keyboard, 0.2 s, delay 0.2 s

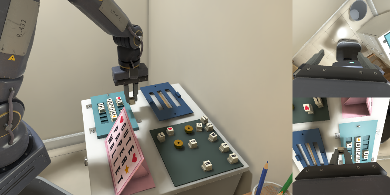R -55 429 602, 0 100 0, -96 0 -29, 17. L -532 268 792, 0 100 0, 89 0 -46, 110. Base. Camera 1226, 0 58 82, 100 1 0

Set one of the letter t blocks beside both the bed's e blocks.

R> a5 f9 w1 x4
